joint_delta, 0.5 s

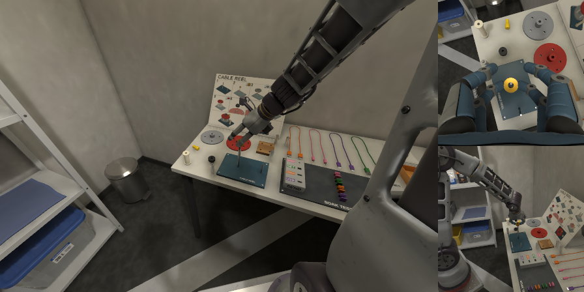R joints 11 9 128 53 34 -8, 790 18 163, 40 38 -84, 69 -72 0, 43, tips 18 -29 147, 18 30 146, -18 18 146, -18 -19 147. Torso joints 331. Base. Head -10 39. Camera 322 175 514, 77 -14 -63, -17 -98 0

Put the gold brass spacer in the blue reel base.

R509519515573495422501t500500500i500500500m500487495r500514495 B500500500
